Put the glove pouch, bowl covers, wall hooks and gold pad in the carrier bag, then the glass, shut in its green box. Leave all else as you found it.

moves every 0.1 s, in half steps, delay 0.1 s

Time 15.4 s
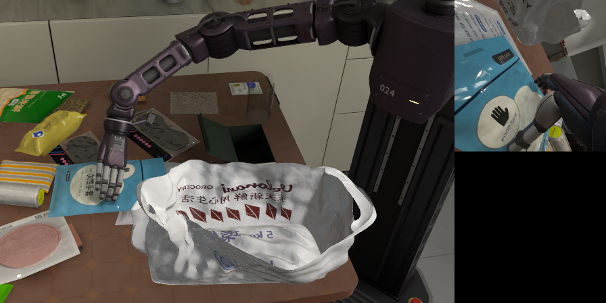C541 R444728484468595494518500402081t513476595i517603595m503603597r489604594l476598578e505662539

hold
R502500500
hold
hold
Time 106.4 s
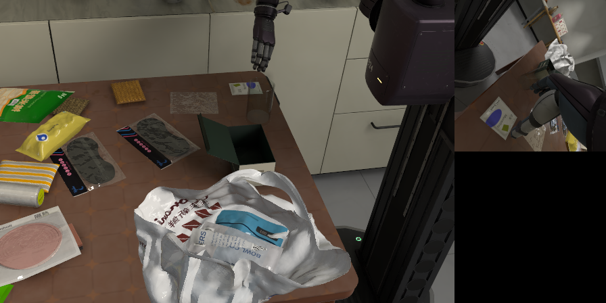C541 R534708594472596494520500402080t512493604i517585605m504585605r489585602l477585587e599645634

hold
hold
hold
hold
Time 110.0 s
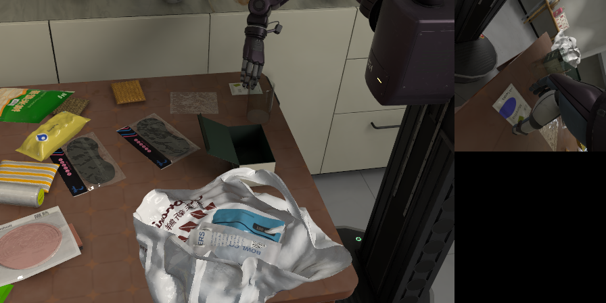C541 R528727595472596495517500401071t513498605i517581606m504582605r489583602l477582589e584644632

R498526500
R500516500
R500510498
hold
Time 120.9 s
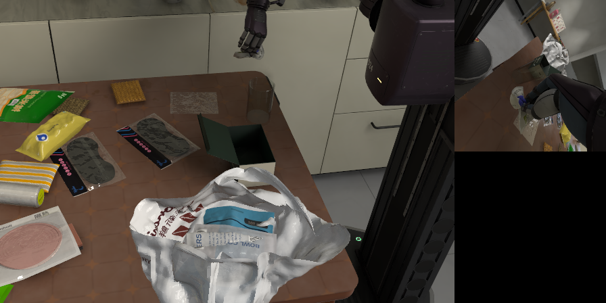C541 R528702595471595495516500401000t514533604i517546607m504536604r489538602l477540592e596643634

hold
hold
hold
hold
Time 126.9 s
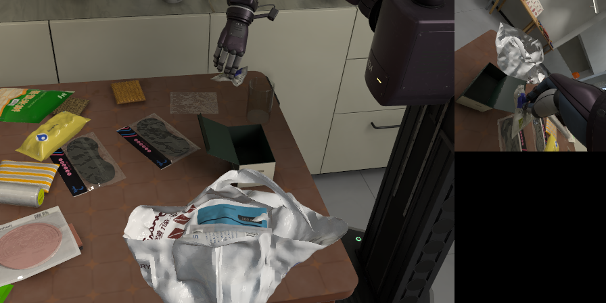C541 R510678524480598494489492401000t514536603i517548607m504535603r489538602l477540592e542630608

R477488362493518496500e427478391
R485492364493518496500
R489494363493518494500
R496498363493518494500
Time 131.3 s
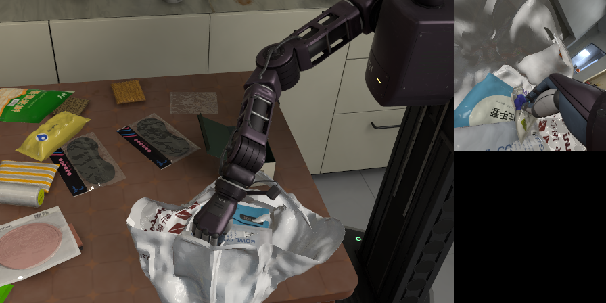C541 R504719428490599486448483416000t514536604i517548607m504535603r489538602l477540592e538666518

hold
hold
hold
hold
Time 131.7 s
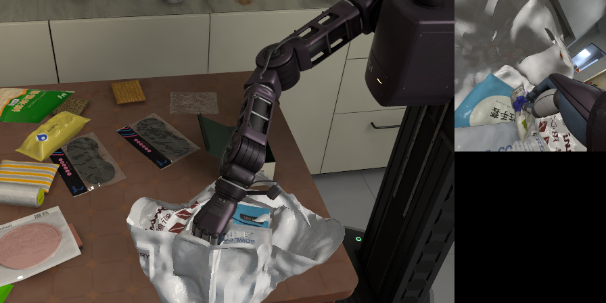C541 R504719428490599486448483416000t514536603i517549607m504535603r489538602l477540592e538666518

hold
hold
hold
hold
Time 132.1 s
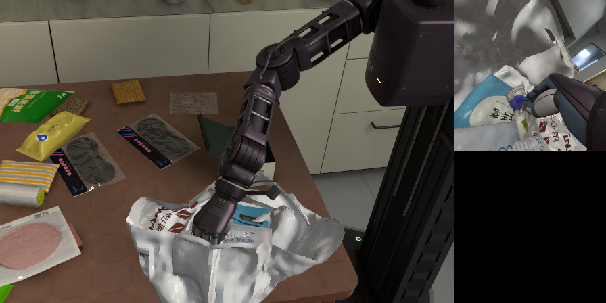C541 R504719428490599486448483416000t516537603i517550607m504535603r489538602l477540592e538666518

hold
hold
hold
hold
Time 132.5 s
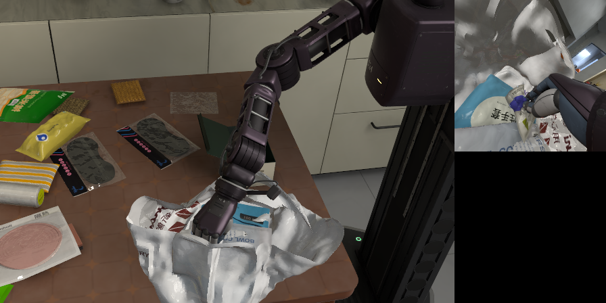C541 R505719428490599486448483416000t514539602i518550608m504535603r489538602l477540592e538666518

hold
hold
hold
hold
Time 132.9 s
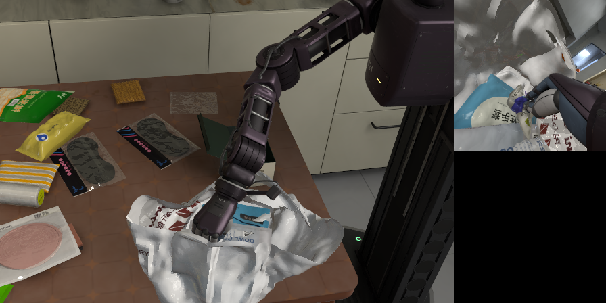C541 R505719428490599486448483416000t513539602i518550607m504535603r489538602l477540592e538666518

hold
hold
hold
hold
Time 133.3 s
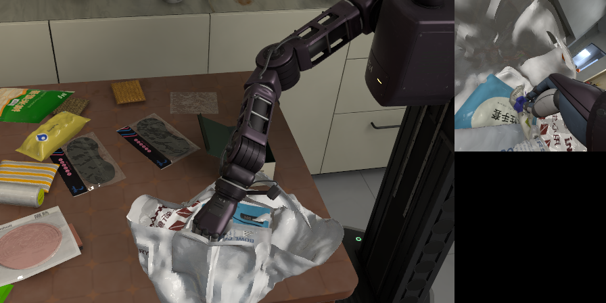C541 R505719428490599486448483416000t514538603i518548607m504534603r489538602l477540592e538666518

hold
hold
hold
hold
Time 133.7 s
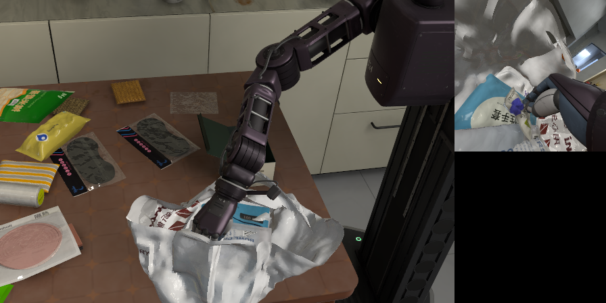C541 R504719428490599486448483416000t514539602i517545606m504535603r489538602l477540592e538666518

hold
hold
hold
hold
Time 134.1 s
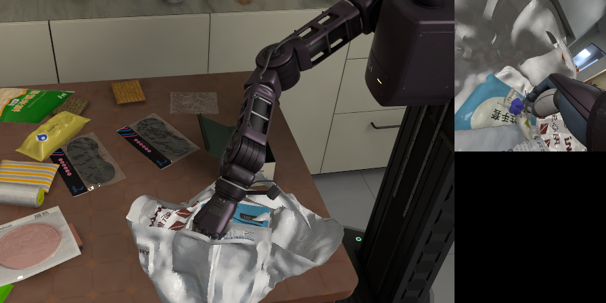C541 R504719428490599486448483416000t514539602i517545606m504535603r489538602l477540592e538666518

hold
Rt500507497r500500501l500501500
Rt499496502i500502500m499511504r499511503l497509502
Rt499472505i501524503m498534506r498530504l495527502
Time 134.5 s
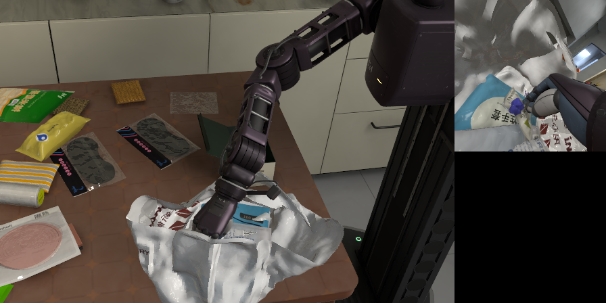C541 R504719428490599486448483416000t514539602i517545606m504535603r489539602l477540592e538666518

Rt499456502i501536500m499548502r499542500l498537498
Rt499461499i500530499m500535499r500534497l503530495
Ri499519497r502518496l504518494
Rt500491498m500508498r502508498l502510496
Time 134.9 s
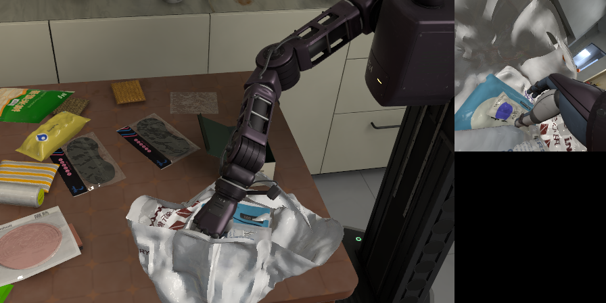C541 R505719428490599486448483416069t512499605i518580607m503580607r488581603l475578591e538666518

Ri500504499m500504499l501505498
Rl501502499
hold
hold
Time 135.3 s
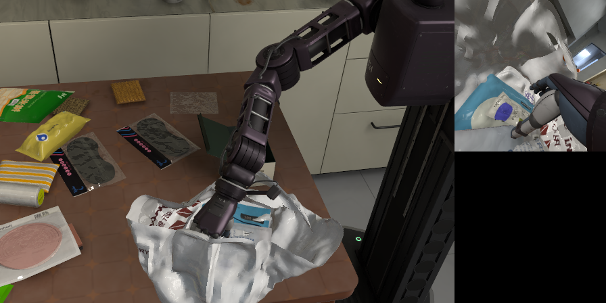C541 R505719428490599486448483416080t512493604i518585606m503585606r489586602l477585587e538666518

hold
hold
hold
hold
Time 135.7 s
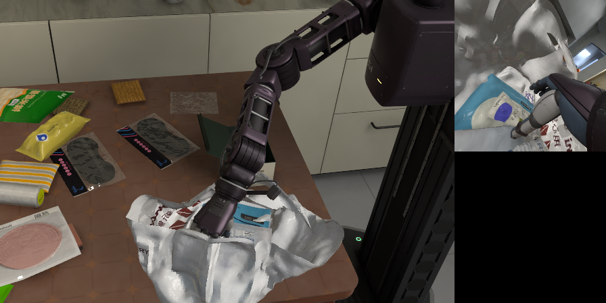C541 R505719428490599486448483416080t512493604i518585606m503585606r489586602l477585587e538666518

hold
hold
R502492500t500492497i500510495m500511496r500510496l500508495
R502482500t500488495i500512494m500513495r500512495
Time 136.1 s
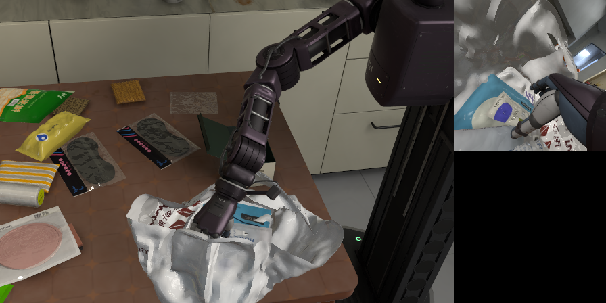C541 R505719428490599486448483416080t512493604i518586605m503586605r489587602l477585587e538666518

R502464500t500490495i500511494m500510496
R502450500i500506496l500504497
R500434500i500504497
R501424502t501500500i500503498
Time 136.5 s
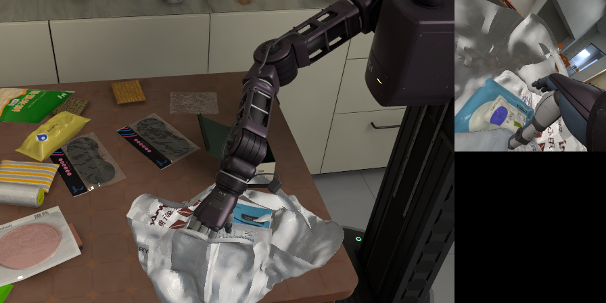C541 R505711428490599486448483416081t513482599i517594602m503598601r489598597l477594581e535662519

R499412504i500503498e480448515
R498404508t500499500i500503498e478440513
R494398515i500503498
R492402525t499500500i500503498
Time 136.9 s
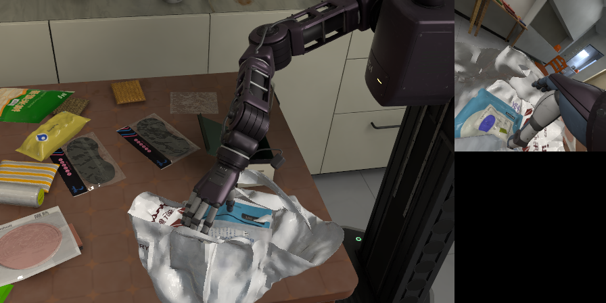C541 R504694429490598486448483416081t513481599i517594602m503598601r489598597l477595581e531651522

R482416547502506500500i500503498
R474440572504510499500i500503498e470442561
R462468600506514500500i500503498e468456585
R453488618508516500500i501503498e471482596
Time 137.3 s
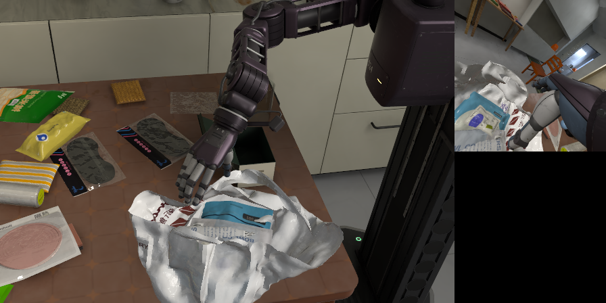C541 R500679440490599488444484419081t512482599i517594602m503598601r489598597l477595581e525642534

R449502629508518500500i501503498e477498606
R448506633510520501500i500503497e484498603
R448506633510520501500i500503497
R448506631510520501500i500503497
